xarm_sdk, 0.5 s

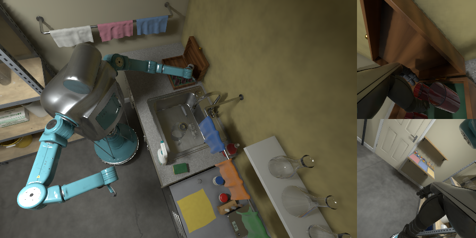R 291 -402 192, 0 0 -100, -82 -58 0, 96, tips 15 -12 123, 21 106 124, 4 106 125. L 433 675 71, -17 24 -96, 0 -97 -24, 54, tips 15 -12 125, 21 -81 126, 4 -81 125. Base. Camera 575 -333 1278, -3 42 -91, 91 39 15
right.set_servo_cartesian([291.3, -401.8, 192.2, -179.8, 0.0, -54.7])
right.set_gripper_position(850)
right.move_thumb(15.0, -12.0, 123.1)
right.move_index(21.2, 105.6, 124.3)
right.move_middle(4.1, 106.3, 125.3)
left.set_servo_cartesian([433.5, 674.6, 70.6, -165.9, 9.7, 2.6])
left.set_gripper_position(480)
left.move_thumb(15.3, -12.0, 124.6)
left.move_index(20.8, -81.2, 125.7)
left.move_middle(3.8, -81.2, 125.1)
base.move(0.0, 0.0, 0.0)

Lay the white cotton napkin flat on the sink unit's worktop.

right.set_servo_cartesian([291.1, -401.9, 192.0, -179.8, 0.0, -54.7])
left.set_servo_cartesian([369.0, 656.7, 128.4, -157.9, 6.3, 5.8])
left.set_gripper_position(479)
left.move_thumb(15.4, -12.1, 124.6)
left.move_index(20.7, -81.2, 125.8)
left.move_middle(3.8, -81.3, 125.1)
